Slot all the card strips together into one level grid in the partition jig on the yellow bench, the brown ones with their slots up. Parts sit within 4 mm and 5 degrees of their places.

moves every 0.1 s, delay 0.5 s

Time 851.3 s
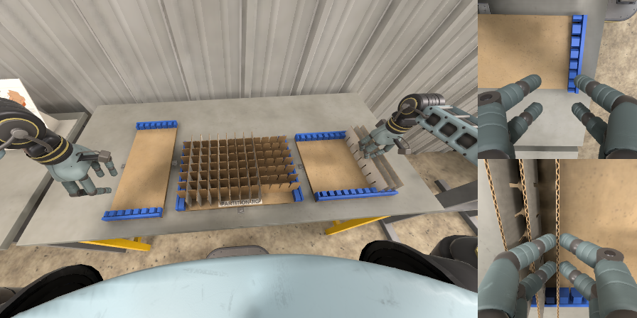C557 R626630342500600500400500493001t518492631i519509632m481509631r481492632e620559267 L406602299500600500508500400034t519525631i519475631m481475631r481525631e371548231 E496557

R500493498
R500484499
R498472499
R493462499
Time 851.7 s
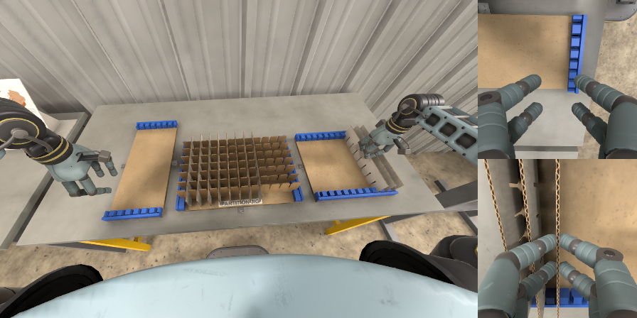C557 R626630342500600500400500493000t518494630i519507631m481507631r481494631e620559267 L406602299500600500508500400034t519525631i519475631m481475631r481525631e371548231 E496557

R482457498e503488497
R469458496e503487497
R454467495
R444478494
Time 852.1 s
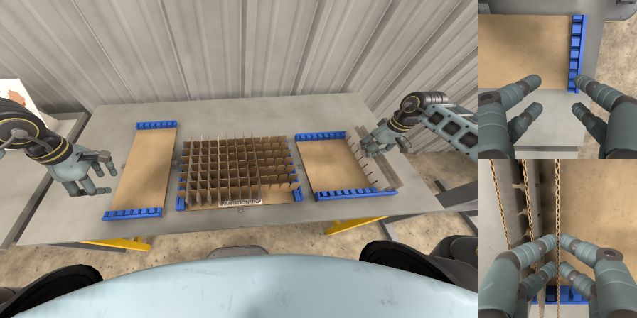C557 R626627342500600500400500493000t518494630i519507631m481507631r481494631e620558266 L406602299500600500508500400034t519525631i519475631m481475631r481525631e371548231 E496557

R437489494
R434495494
R433498494499500501500
R433500494
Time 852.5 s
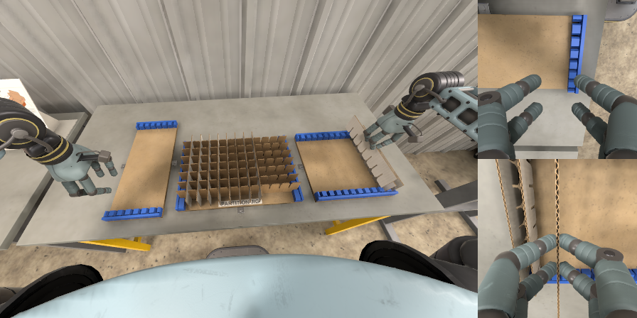C557 R619613341501600501400501493000t518494630i519507631m481507631r481494631e622554265 L406602299500600500508500400034t519525631i519475631m481475631r481525631e371548231 E496557

R433500494
R433500493
R433500493
R434500494
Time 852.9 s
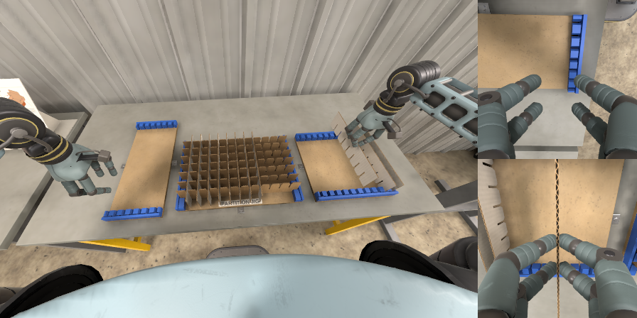C557 R598609340501600500400501493000t518494630i519507630m481507631r481494631e621554266 L406602299500600500508500400034t519525631i519475631m481475631r481525631e371548231 E496557

R434499494
R434499494
R435499493
R436500494e466505532
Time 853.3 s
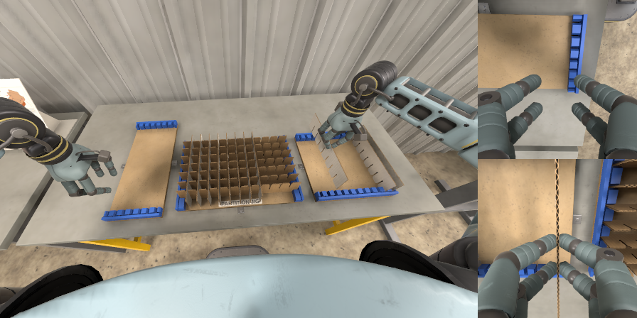C557 R574609338501600500400501493000t518494630i519507630m481507631r481494631e618556273 L406602299500600500508500400034t519525631i519475631m481475631r481525631e371548231 E496557

R440500494
R446501494
R459502495
R472503497
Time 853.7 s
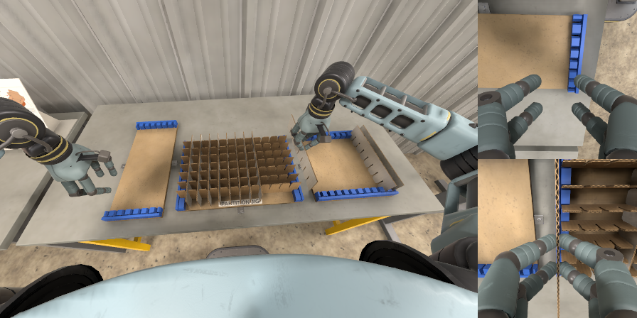C557 R551609337501600500400501493000t518494630i519507630m481507631r481494631e610560285 L406602299500600500508500400034t519525631i519475631m481475631r481525631e371548231 E496557

R486502498
hold
hold
hold
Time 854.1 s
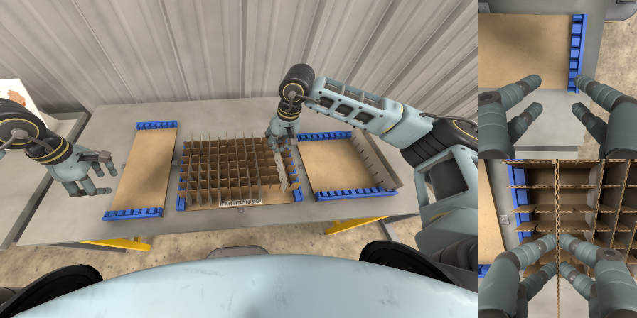C557 R531609335501600499400501493000t518494630i519507630m481507631r481494631e598562295 L406602299500600500508500400034t519525631i519475631m481475631r481525631e371548231 E496557

hold
hold
hold
R502500499
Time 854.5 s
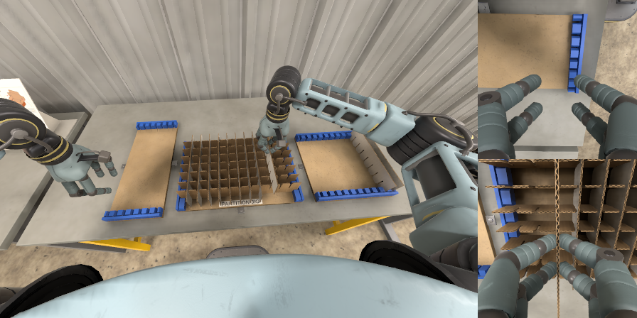C557 R525610335500600500400500493000t518494630i519507630m481507631r481494631e592563298 L406602299500600500508500400034t519525631i519475631m481475631r481525631e371548231 E496557

hold
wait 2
R501507499
R501516499501501500500
R501526499
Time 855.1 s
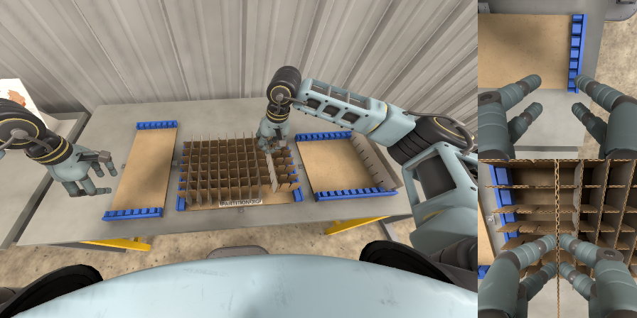C557 R526610335500600500400500493000t518494630i519507630m481507631r481494631e593563298 L406602299500600500508500400034t519525631i519475631m481475631r481525631e371548231 E496557

R501531499
R501532498500500500500
R501530499
R501527499
R501523499
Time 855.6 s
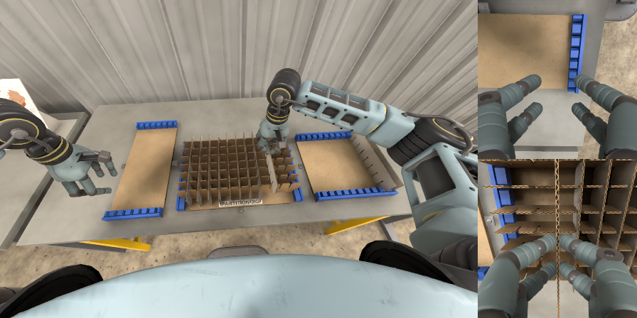C557 R526612335500600500400500493000t518494630i519507630m481507631r481494631e593564298 L406602299500600500508500400034t519525631i519475631m481475631r481525631e371548231 E496557

R501520497
R501515496t501510495i500483492m500482490
R501508497
hold
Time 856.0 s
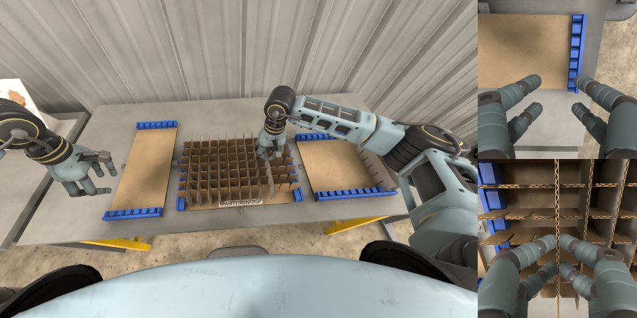C557 R526623335500600500400500494000t518494630i519507630m481507631r481494631e592568297 L406602299500600500508500400034t519525631i519475631m481475631r481525631e371548231 E496557

hold
hold
R502501498t500508497i500487494m500486494r500514493
Rt500503499i500495498m500495498r500505498
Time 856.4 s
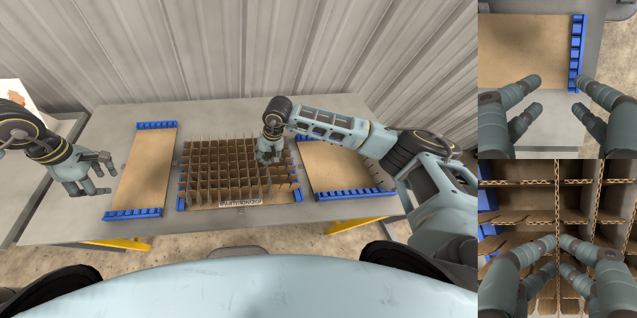C557 R526630335500600500400500494000t518494630i519507630m481507631r481494631e592570296 L406602299500600500508500400034t519525631i519475631m481475631r481525631e371548230 E496557

Rt500499500i500501500m500501500r500499500
R501501498t500497500i500503500m500503500r500497500
Rt500495500i500505500m500505500r500495500
Rt500492500i500507500m500507500r500492500
Rt500494500i500505500
R501498500m500503500
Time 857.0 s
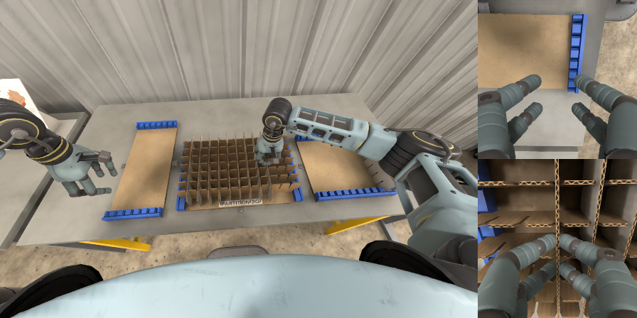C557 R526630335500600501400500494000t518493630i519508631m481508631r481493631e592571296 L406603299500600500508500400034t519525631i519475631m481475631r481525631e371548231 E496557

R501493500r500498500
R501487499
R504478499
R509473499
